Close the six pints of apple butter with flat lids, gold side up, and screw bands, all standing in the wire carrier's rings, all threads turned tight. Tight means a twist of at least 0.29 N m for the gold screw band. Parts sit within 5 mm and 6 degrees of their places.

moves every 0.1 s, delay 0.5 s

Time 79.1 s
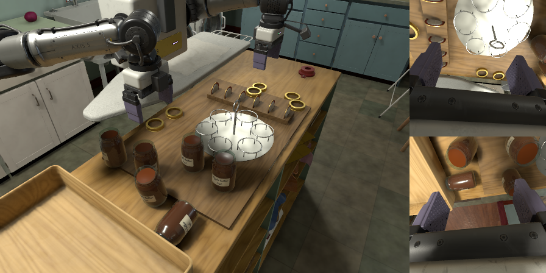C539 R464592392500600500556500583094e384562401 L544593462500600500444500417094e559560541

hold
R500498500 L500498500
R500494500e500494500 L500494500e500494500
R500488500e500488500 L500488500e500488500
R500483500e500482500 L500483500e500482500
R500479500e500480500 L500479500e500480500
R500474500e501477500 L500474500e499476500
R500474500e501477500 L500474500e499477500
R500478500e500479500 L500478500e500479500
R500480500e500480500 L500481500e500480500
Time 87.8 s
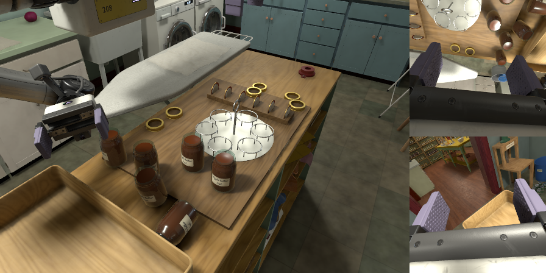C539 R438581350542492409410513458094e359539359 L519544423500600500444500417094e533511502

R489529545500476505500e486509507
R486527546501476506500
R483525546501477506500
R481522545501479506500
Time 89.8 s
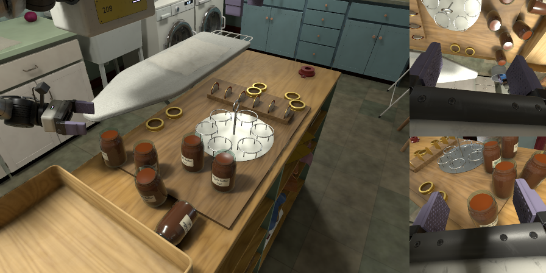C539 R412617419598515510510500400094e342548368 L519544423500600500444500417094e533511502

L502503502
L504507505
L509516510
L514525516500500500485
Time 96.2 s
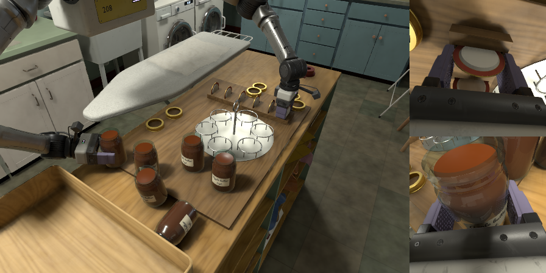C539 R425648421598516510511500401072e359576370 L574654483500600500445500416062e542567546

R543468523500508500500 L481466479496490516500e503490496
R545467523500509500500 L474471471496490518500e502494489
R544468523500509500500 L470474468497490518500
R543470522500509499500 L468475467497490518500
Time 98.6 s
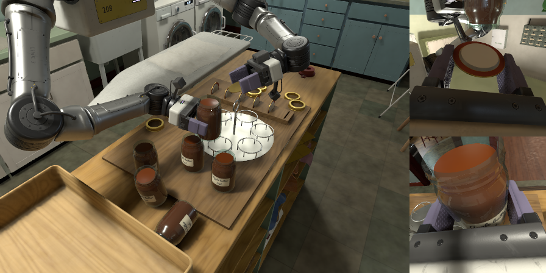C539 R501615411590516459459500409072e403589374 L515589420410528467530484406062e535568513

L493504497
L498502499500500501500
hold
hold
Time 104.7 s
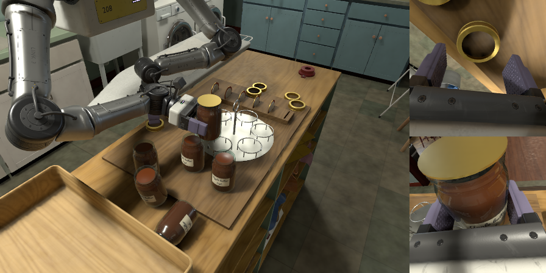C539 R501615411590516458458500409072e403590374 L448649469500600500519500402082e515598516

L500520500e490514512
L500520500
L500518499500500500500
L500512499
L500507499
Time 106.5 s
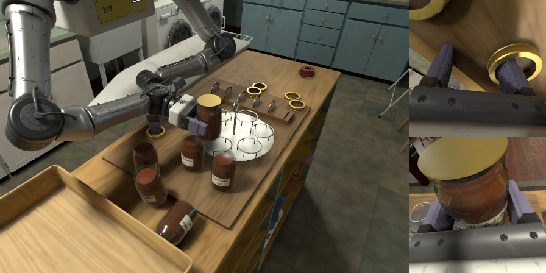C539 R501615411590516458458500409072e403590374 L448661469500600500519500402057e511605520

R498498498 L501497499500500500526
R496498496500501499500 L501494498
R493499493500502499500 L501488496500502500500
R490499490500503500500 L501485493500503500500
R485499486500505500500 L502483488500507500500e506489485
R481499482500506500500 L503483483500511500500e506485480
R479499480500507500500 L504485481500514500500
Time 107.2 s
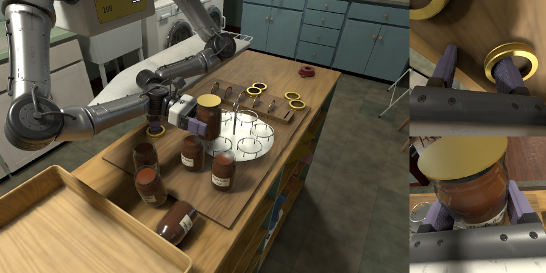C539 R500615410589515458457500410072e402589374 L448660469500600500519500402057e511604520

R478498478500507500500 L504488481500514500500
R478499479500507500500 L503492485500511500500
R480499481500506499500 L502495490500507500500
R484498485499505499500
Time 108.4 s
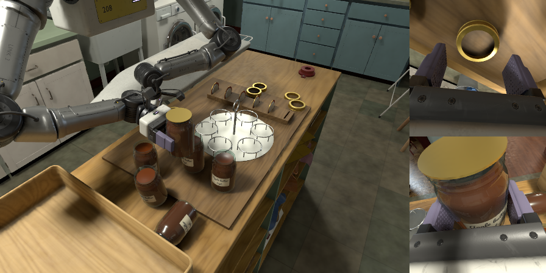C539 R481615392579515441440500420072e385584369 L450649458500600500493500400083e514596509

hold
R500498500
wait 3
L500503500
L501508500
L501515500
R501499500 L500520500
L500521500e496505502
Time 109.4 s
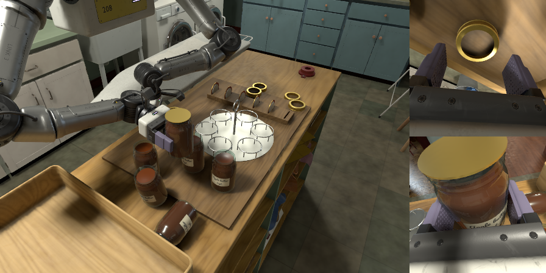C539 R481614392579515441440500420072e385584369 L450649458500600500493500400083e514596509

L500518500
L501512499
L500506500
L500502500
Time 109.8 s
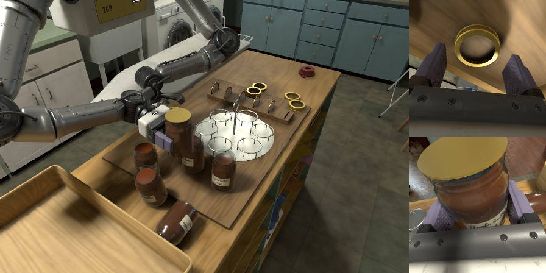C539 R481614392579515441440500420072e385584369 L450655458500600500493500400083e512598510

hold
L500500500500500500474
hold
hold
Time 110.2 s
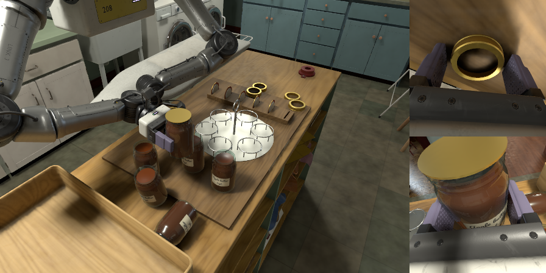C539 R482615392579515441440500420072e385584369 L450660458500600500493500400083e511599510

hold
hold
hold
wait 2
L501496499
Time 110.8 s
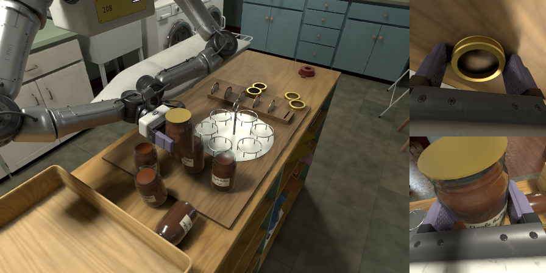C539 R482615392579515441440500420072e385584369 L450660458500600500493500400080e511599510

L502489498
L507478496
L513467493e514484495
L521458489e519476493
L526454486e521472493
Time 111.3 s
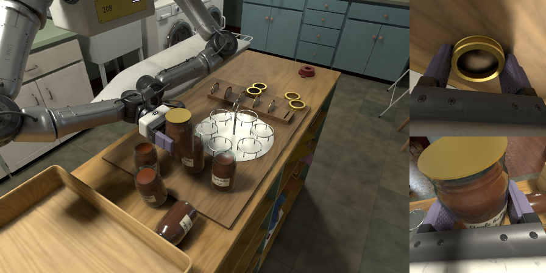C539 R482615392579515441440500420072e385584369 L450660458500600500493500400070e511599510

L529451484e521471494
L529451484e520471495
L529451484e519470495
L529451484e517469495
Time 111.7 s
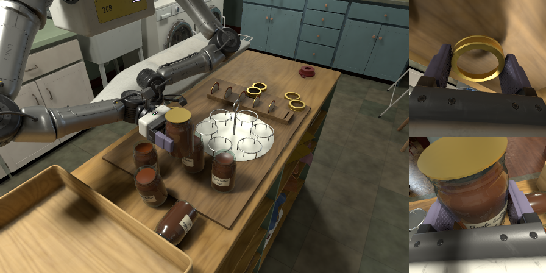C539 R481615392579515441440500420072e385585369 L453652457500600500493500400070e514596509

L530451483e516468496
L530451483
L530452484
L529452484
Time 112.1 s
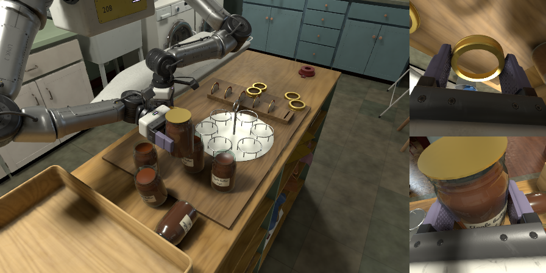C539 R482615392579515441440500420072e385585369 L464632451500600500493500400070e523584507

L526456480
L520461475
L509474464
L499485454
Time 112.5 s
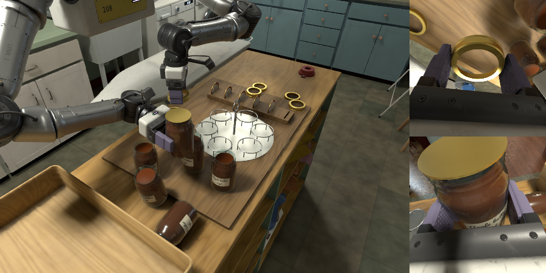C539 R482614392579515441440500420072e385584369 L476612444500600500493500400070e530571505

L490495447e475487458
L486498443
L486501442
L486502444
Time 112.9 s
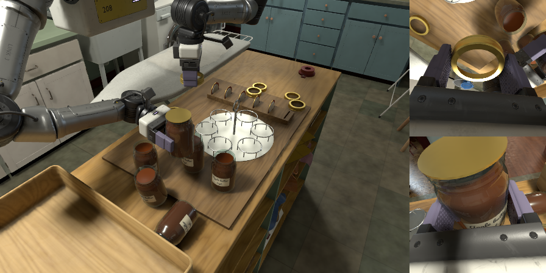C539 R482615393579515441440500420072e385584369 L487593436500600500493500400070e533559502

L488505453
L491507465
L495508479
L498507490
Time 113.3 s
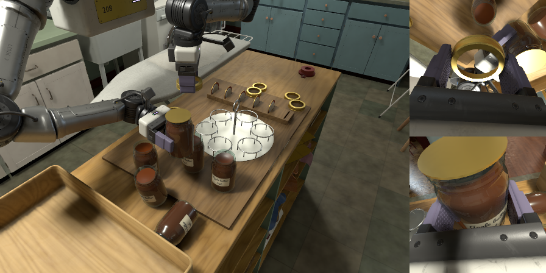C539 R482615392579515441440500420072e385585369 L484589412500600501493501400070e520553482

L500505497
hold
hold
hold
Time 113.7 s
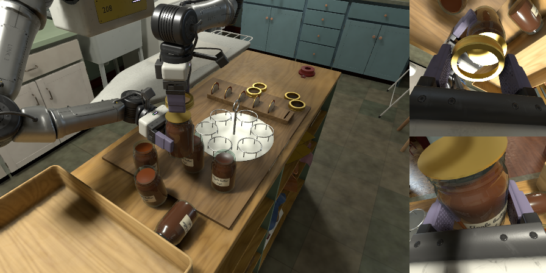C539 R482615392579515441440500420072e385585369 L480591396500600501493501400070e509551472

L500503500
L500506501
L500510501
L500511501
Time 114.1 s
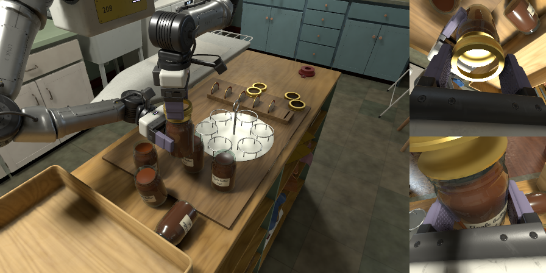C539 R482615392579515441440500420072e385585369 L479593394500600500493500400070e507552470

L500511500
L501509500
L500507499
L500505500
L500504500
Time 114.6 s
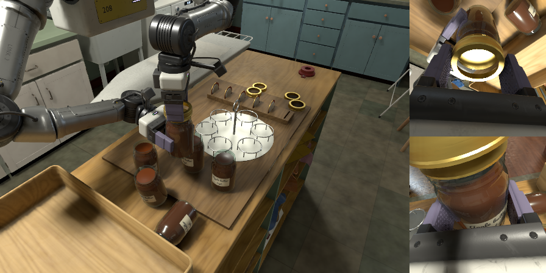C539 R482615392579515441440500420072e385585369 L479596394500600500493500400070e507554471

hold
hold
L501503500500517499500e501496499
L501503500500534499500
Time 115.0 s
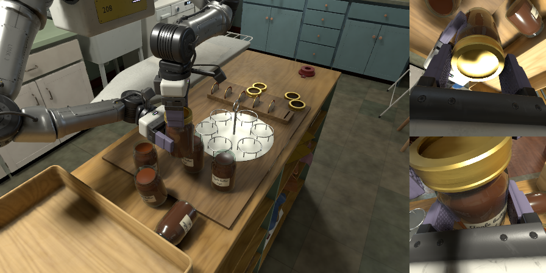C539 R481615392579516441440500420072e385585369 L479599394500600500493500400070e506555471

L501503500501546500500
L500503500501552500500
L500503500501555500500e501494500
L500503500500556500500
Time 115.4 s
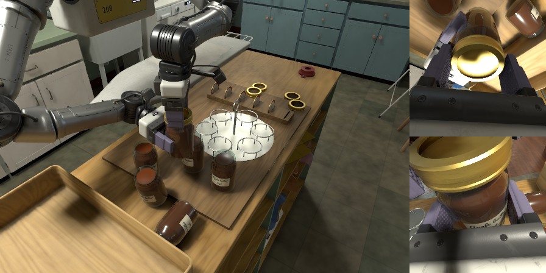C539 R481615392579516441440500420072e385585369 L479599394500600500486500401070e506555471

L500504500501556500500
L500504500501556500500
L500504500501556500500e500495499
L500503500501556500500e500494499
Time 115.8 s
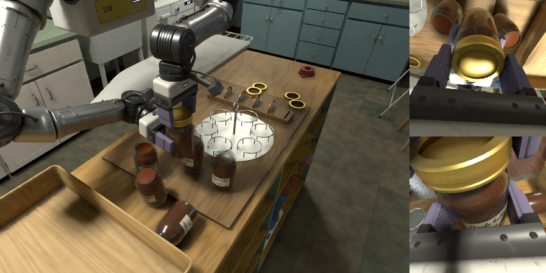C539 R482615392579516441440500420072e385585369 L479599394501600500432501427070e507553471

L500503500500556500500
L500504500500556500500
L500504500501556500500
L500504500501555500500e499495498
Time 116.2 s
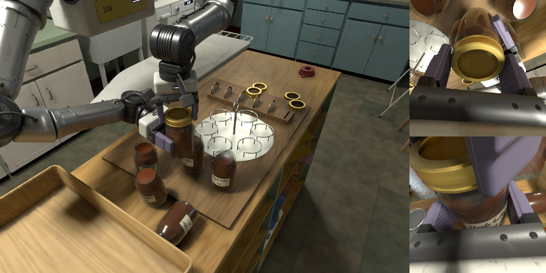C539 R481615392579516441440501420072e385585369 L479599394500600500400500507070e507550471

L500503500500555500500
L500503500500556500500
R500497500 L499504500500556500500
L499504500500556500500
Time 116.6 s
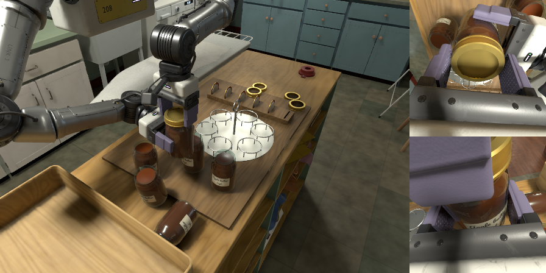C539 R481615392579515441440501420072e385585369 L479599394500600500427500569070e508549470

L500504500500556500500e500497499
L500504500500556500500e500496499
L500503500500556500500e500496499
L500503500500556500500
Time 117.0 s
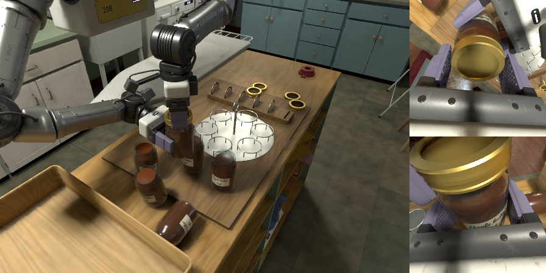C539 R481615392579515441440501420072e385585369 L479599394500600500507500600070e508547470

L500504501500556500500
L500504501500554500500
L500504500501547500500
L500504500501537500510
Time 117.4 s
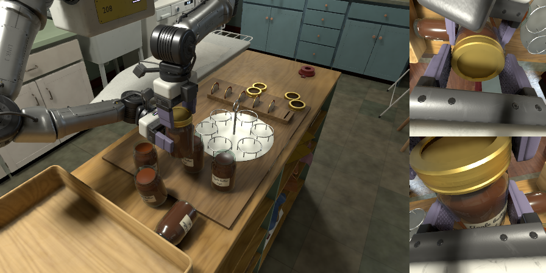C539 R481615392579515441440500420072e385585369 L479599394500600500576500565070e508546470

L500503500500522500507
hold
hold
hold
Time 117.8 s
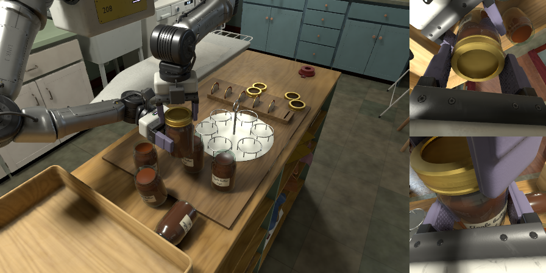C539 R482615393579515441440500420072e385585369 L479599394500600500600500497070e508546470

hold
L500500500500498499500
L500500500500484499500e500495500
L500499500500467500500
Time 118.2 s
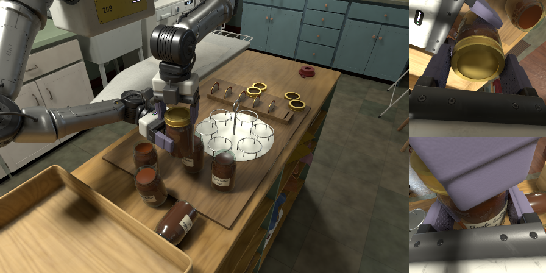C539 R482614392579515441440500420072e385585369 L479600394500600500598500478079e508546470

L500498499500454500500
L500499499500448500500
L500499499499445500500
L501500500499444500500e501501500
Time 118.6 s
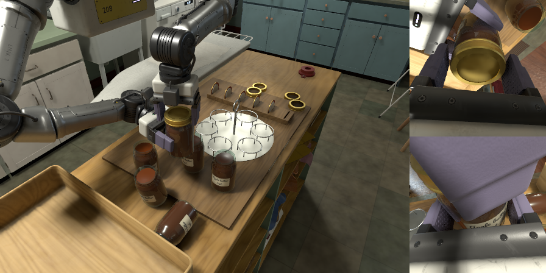C539 R482614392579515441440500420072e385585369 L479600394501600500599499486077e508545470

L501500500500444499500
L500499500500444499500
L500499499500444500500
L500499499499444500500e500501500
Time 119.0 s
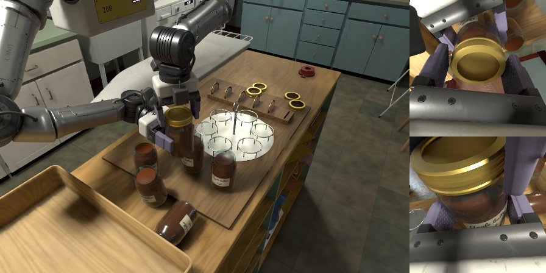C539 R481614392579515441440500420072e385585369 L479600394500600500584500554077e508547470

L500499499499444500500
L500499500500445500500
L501499500500445500500
L501500500500444500500e500502500
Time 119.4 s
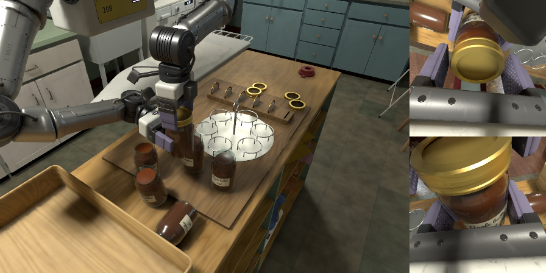C539 R481614392579515441440500420072e385585369 L479600394501600501520499598077e507547470

L500499500500444500500
L500499500500445500500
L500499499500453499500
L500500499500463499500
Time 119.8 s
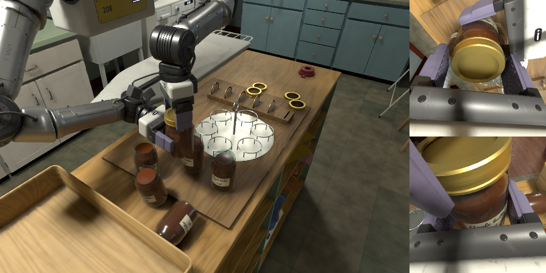C539 R481614392579515441440500420072e385585369 L479599394501600500444500583077e507549470

L500500500500479500500
hold
hold
L500499499500500500480
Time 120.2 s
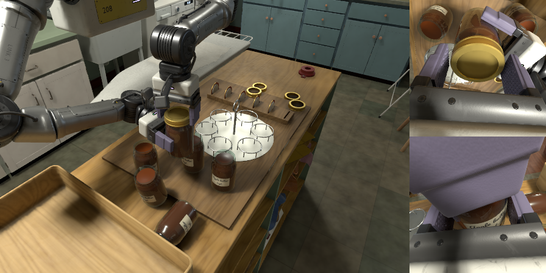C539 R481614392579515441440500420072e385585369 L479599394501600501402500521077e507550470

hold
hold
hold
hold
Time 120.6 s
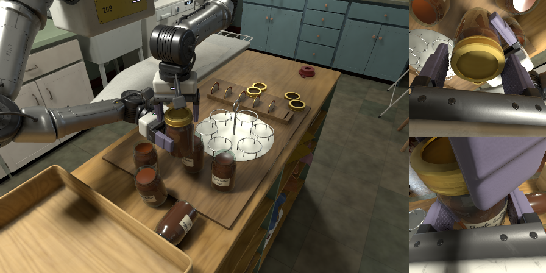C539 R482614392579515441440500420072e385585369 L479599394500600501400500503077e507551470

hold
L500500500499503500500
L500500500500517500500
L500501500500533500500e501495500
L500500500500546500500
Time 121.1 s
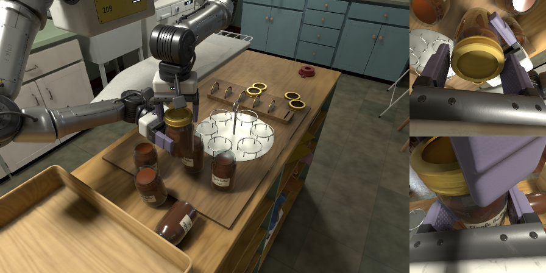C539 R481614392579515441440500420072e385585369 L479599394500600501400500503071e507551470

L501500500500552500500
L500501500500555500500
L500500499501555500500e499496499
L500500499501556500500
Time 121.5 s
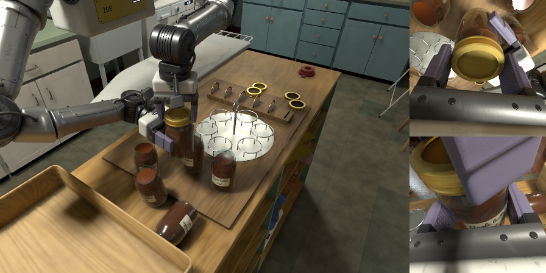C539 R481615393579515441440500420072e385585369 L479599394501600501402500518070e507550470

L500500500500556500500
L500500500500556501500e501494499
L500500500501556500500
L500500499501556500500
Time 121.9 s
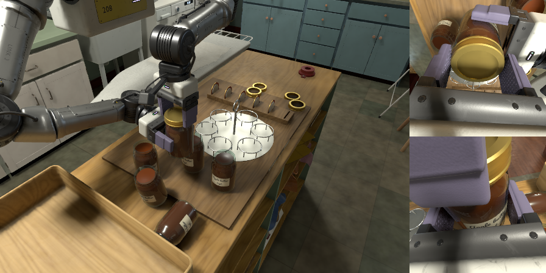C539 R481615393579515441440500420072e385585369 L479599394501600500440500580070e507548470

L500500500500556500500
L500501500501556500500
L500500500501556500500e500495500
L500500500501556500500
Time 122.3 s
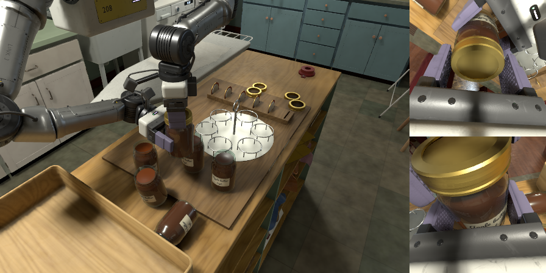C539 R481615393579516441440500420072e385584369 L479599394501600500505500600070e508547470

L500500500501554500500
L500500500501547500500
L500500500500537500510
L500500500500521500507
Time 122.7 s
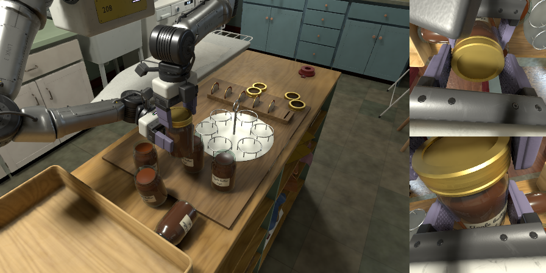C539 R481615392579516441440501420072e385585369 L479600394501600500582499558070e508546470

hold
hold
hold
hold
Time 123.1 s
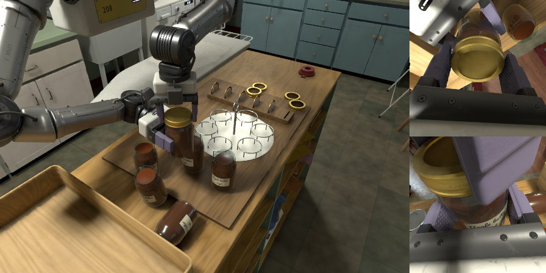C539 R481614392579515441440501420072e385585369 L479599394501600500600500490070e508545470

hold
hold
L501500499500484500500
L500500499500466500500e499499499
